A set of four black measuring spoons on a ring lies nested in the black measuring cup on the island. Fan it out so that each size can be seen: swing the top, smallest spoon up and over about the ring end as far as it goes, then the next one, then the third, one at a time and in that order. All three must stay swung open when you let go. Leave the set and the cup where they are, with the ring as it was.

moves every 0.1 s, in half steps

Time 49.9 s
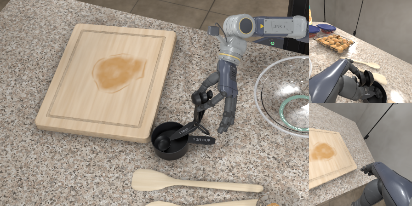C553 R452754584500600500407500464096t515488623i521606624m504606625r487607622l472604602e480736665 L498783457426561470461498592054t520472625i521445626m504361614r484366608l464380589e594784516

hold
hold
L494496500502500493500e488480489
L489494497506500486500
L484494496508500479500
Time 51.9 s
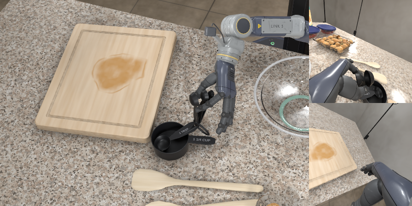C553 R452754584500600500407500464096t515488623i521606624m504606625r487607622l472604602e480736665 L497783457427562471461498592054t520472625i521445626m504361614r484366608l464380589e593782515

hold
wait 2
L503498503
L506498505
L506498505
L506498505
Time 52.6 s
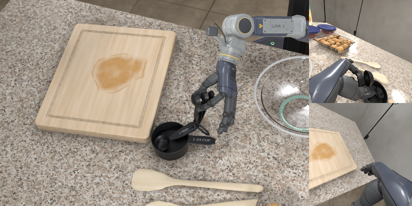C553 R452754584500600500407500464096t515488623i521606624m504606625r487607622l472604602e480736665 L498783457427562471461498592054t520472625i521445626m504361614r484366608l464380589e594783515

hold
hold
hold
hold
L503498503
hold
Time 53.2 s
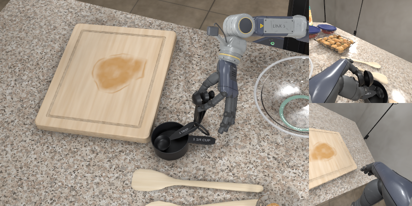C553 R452754584500600500407500464096t515488623i521606624m504606625r487607622l472604602e480736665 L498783457428562471461498592054t520472625i521445626m504361614r484366608l464380589e594783515

L503500503
hold
L501498504
hold
hold
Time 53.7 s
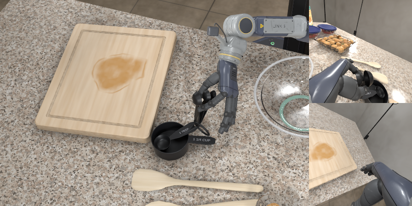C553 R452754584500600500407500464096t515488623i521606624m504606625r487607622l472604602e480736665 L498783457428562471461498592054t520472625i521445626m504361614r484366608l464380589e594783515

L496496501
L489494497
L484494494501500502500
L482494495e483486492
L482496495
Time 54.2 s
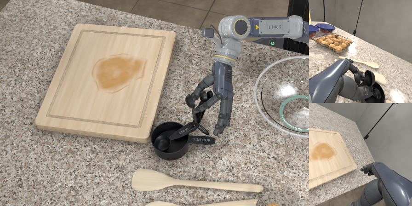C553 R452754584500600500407500464096t515488623i521606624m504606625r487607622l472604602e480736665 L494782455427562471461497592054t520472625i521445626m504361614r484366608l464380589e591782514

L484498496
L491500498
hold
hold
hold
L507496504
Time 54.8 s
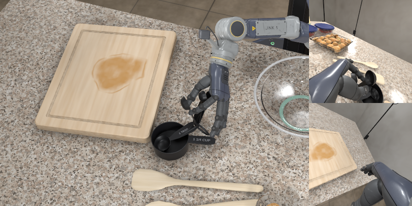C553 R452754584500600500407500464096t515488623i521606624m504606625r487607622l472604602e480736665 L492783455427562471461497592054t520472625i521445626m504361614r484366608l464380589e589781514

L512496507
L513496509
L513496509
L512496507
L512498507
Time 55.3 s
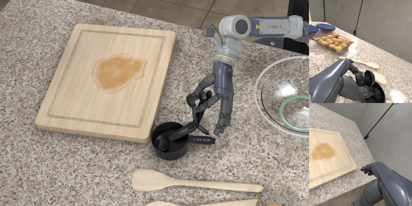C553 R452754584500600500407500464096t515488623i521606624m504606625r487607622l472604602e480736665 L495782456427562471461497592054t520472625i521445626m504361614r484366608l464380589e592782515

L510498507
L510496505
L507498504
L506498505
hold
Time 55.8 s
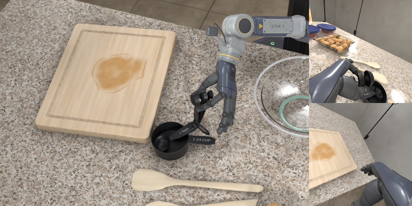C553 R452754584500600500407500464096t515488623i521606624m504606625r487607622l472604602e480736665 L497782457427562471461497592054t520472625i521445626m504361614r484366608l464380589e593783515

hold
hold
L496498499
L489498497
L484496496e485488492
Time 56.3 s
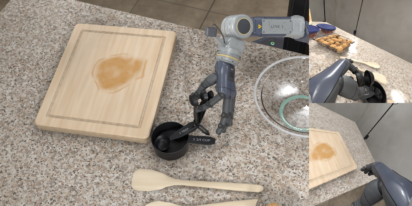C553 R452754584500600500407500464096t515488623i521606624m504606625r487607622l472604602e480736665 L496783456427562471461497592054t520472625i521445626m504361614r484366608l464380589e592782515

L484498496e485486492
L487498498
L492500500
L496498501
L501498502
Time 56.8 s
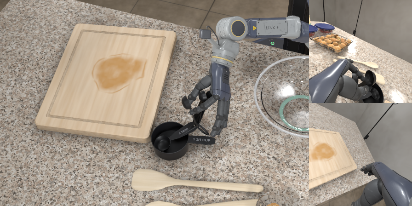C553 R452754584500600500407500464096t515488623i521606624m504606625r487607622l472604602e480736665 L493783455427562471461497592054t520472625i521445626m504361614r484366608l464380589e590781514

L507498504499500502500
L512498507497500505500
L515498508496500507500
L515498508495500510500
L513500509496500514500
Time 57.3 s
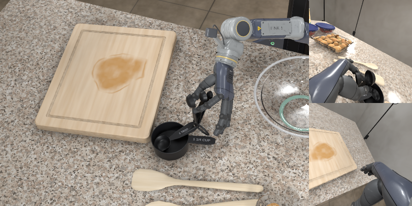C553 R452754584500600500407500464096t515488623i521606624m504606625r487607622l472604602e480736665 L495783456424558470461498592054t520472625i521445626m504361614r484366608l464380589e593784516

L512502507494500516500
L510500505494500514500
L508500506495500512500
L506500505496500509500
L506500505498500507500
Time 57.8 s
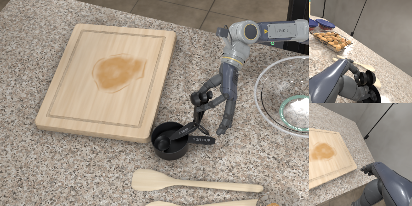C553 R452754584500600500407500464096t515488623i521606624m504606625r487607622l472604602e480736665 L497783457418546467462497592054t520472625i521445626m504361614r484366608l464380589e597791520

hold
L501498504499500502500
hold
hold
hold
Lt500503500i500499500
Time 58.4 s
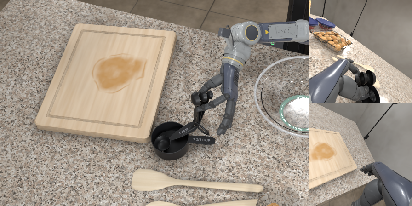C553 R452754584500600500407500464096t515488623i521606624m504606625r487607622l472604602e480736665 L497783457417544467462497592054t520472625i521445626m504361614r484366608l464380589e598792521

hold
Lt500503500
Li500499500
Lt500500499i500499500
Lt500499500i500499500
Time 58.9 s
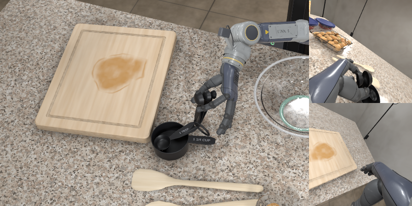C553 R452754584500600500407500464096t515488623i521606624m504606625r487607622l472604602e480736665 L497783457417544467462497592058t520475625i521444626m504361614r484366608l464380589e598792521

Li500499500
Li500499500
Li500499500
Li500499500
Li500499500
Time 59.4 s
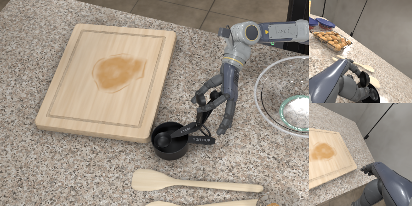C553 R452754584500600500407500464096t515488623i521606624m504606625r487607622l472604602e480736665 L497783457417544467462497592058t520475625i521442626m504361614r484366608l464380589e598792521

Li500499500
Li500499500
Li500499500
hold
Lt500499500
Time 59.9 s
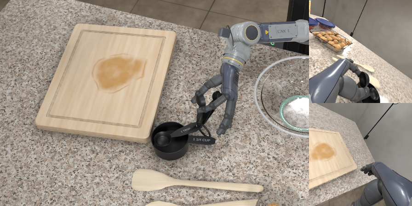C553 R452754584500600500407500464096t515488623i521606624m504606625r487607622l472604602e480736665 L497783457417544467462497592059t520475625i521440626m504361614r484366608l464380589e598792521

hold
hold
L498494501501500498500e497486490
L496492499501500496500
L491488498502500491500
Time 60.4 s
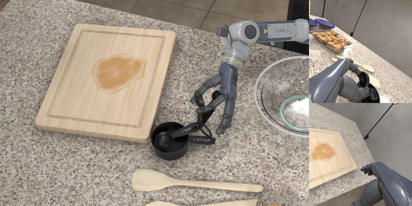C553 R452754584500600500407500464096t515488623i521606624m504606625r487607622l472604602e480736665 L496782456418547467462497592058t520474625i521440626m504361614r484366608l464380589e597790520

L489488497505500488500
L484486496508500483500
L482488495507500481500
L484490496506500484500
L489494499504500486500
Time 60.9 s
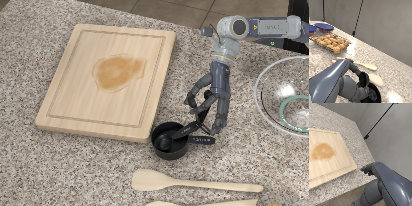C553 R452754584500600500407500464096t515488623i521606624m504606625r487607622l472604602e480736665 L492781454426560470461497592058t520474625i521440626m504361614r484366608l464380589e590781514

L494494502504500491500
hold
L506498505499500504500
L508498506496500509500e514510504
L510498505495500512500
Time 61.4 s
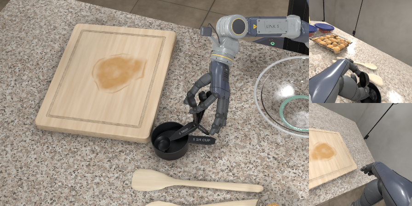C553 R452754584500600500407500464096t515488623i521606624m504606625r487607622l472604602e480736665 L493780455425559470461497592058t520474625i521440626m504361614r484366608l464380589e590780514

L512500505495500512500
L510500507495500510500
L508498506496500507500
L506498505
hold
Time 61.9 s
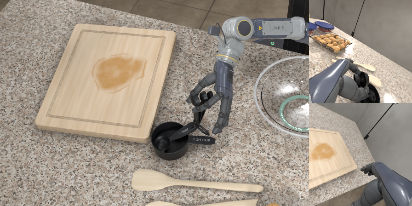C553 R452754584500600500407500464096t515488623i521606624m504606625r487607622l472604602e480736665 L494780455421553469462497592058t520474625i521440626m504361614r484366608l464380589e593785516

hold
hold
L496496501501500496500
L492496500502500491500
L490496501502500487500
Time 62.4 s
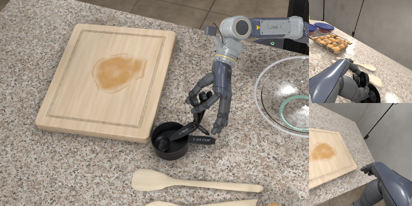C553 R452754584500600500407500464096t515488623i521606624m504606625r487607622l472604602e480736665 L493780455423556469461498592058t520474625i521440626m504361614r484366608l464380589e592783515

L488496501502500487500
L494496500502500491500
L497498503501500496500
L501498502501500498500
hold
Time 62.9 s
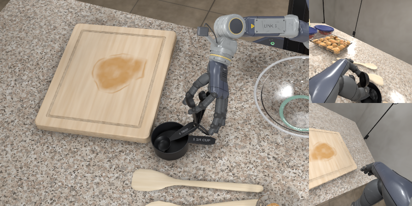C553 R452754584500600500407500464096t515488623i521606624m504606625r487607622l472604602e480736665 L492780455427562471461499592058t520474625i521440626m504361614r484366608l464380589e588780513

hold
L501500504
hold
hold
hold
L507498504499500502500
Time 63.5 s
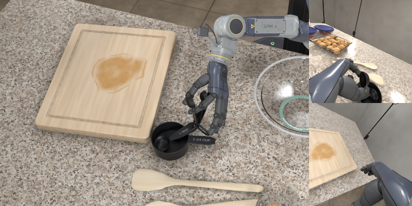C553 R452754584500600500407500464096t515488623i521606624m504606625r487607622l472604602e480736665 L492781455427562471462499592058t520474625i521440626m504361614r484366608l464380589e588780514

L512498505497500505500
L514498506497500505500e518508503
L517498510498500507500e520510505
L519500509498502507500
L517500508
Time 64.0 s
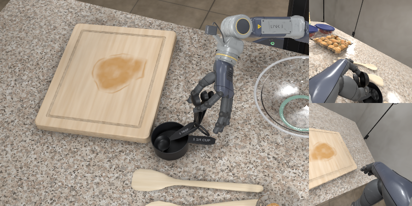C553 R452754584500600500407500464096t515488623i521606624m504606625r487607622l472604602e480736665 L495781456424558470462498593058t520474625i521440626m504361614r484366608l464380589e594783515

L516500504500502500500
L514500504501504498500
L515500502501504496500
L516498499503506495500
L515498500502506493500
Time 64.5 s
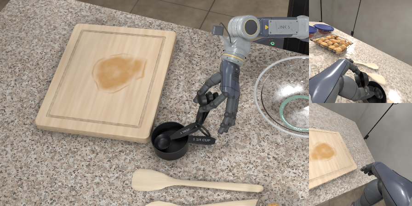C553 R452754584500600500407500464096t515488623i521606624m504606625r487607622l472604602e480736665 L499782456424560473466498594058t520474625i521440626m504361614r484366608l464380589e597783516

L516498499502508493500
L514498498502510493500
L513496494502510491500
L510498493502512491500
L510498491502514493500e513482494
